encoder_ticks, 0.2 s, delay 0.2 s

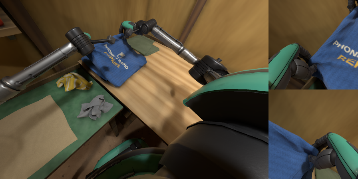R joints 60 55 -41 84 60 -35 7, 710 -326 962, 49 11 -87, 85 20 50, 3, tips 17 41 123, 23 60 126, 4 58 126, -13 49 121, -27 52 109. L joints 80 10 -73 87 14 -75 66, 633 -95 959, 41 -5 -91, -90 12 -41, 0, tips 15 -45 121, 16 -60 126, 4 -58 125, -13 -51 122, -28 -53 109. Torso joints 208. Base. Head -32 46. Camera 139 -42 1247, 47 -36 -81, -52 -85 9
2736,2679,1578,3004,2732,1650,2128,3,17,41,123,23,60,126,4,58,126,-13,49,121,-27,52,109,2961,2156,1221,3039,2207,1194,2802,0,15,-45,121,16,-60,126,4,-58,125,-13,-51,122,-28,-53,109,208,0,0,2048,1690,2568

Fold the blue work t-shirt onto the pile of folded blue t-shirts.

2755,2623,1552,2935,2698,1716,2124,0,20,71,108,20,38,117,5,47,120,-12,47,120,-27,52,109,2963,2161,1202,2988,2175,1259,2821,0,19,-69,108,19,-38,117,5,-48,120,-13,-51,122,-28,-53,109,208,0,0,2048,1690,2568
